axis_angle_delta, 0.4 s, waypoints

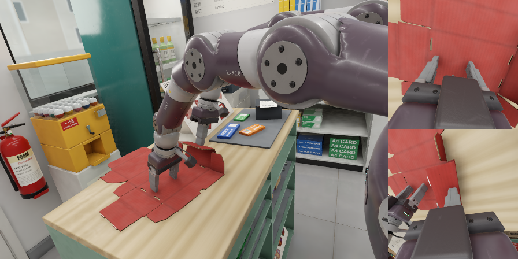R 655 -101 81, 16 28 -95, -3 -96 -29, 0. L 662 80 19, 33 0 -94, -1 -100 0, 70. Base. Camera 117 446 432, 67 -65 -37, -73 -67 -14

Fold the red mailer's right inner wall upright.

right position: 0.2 3.4 0.3; rotation: -0.99 -0.12 -0.04 13.8
left position: -0.1 0.1 -0.6; rotation: 0.69 0.71 -0.13 0.4; gripper: 7.0
base: 0.0 0.0 0.0
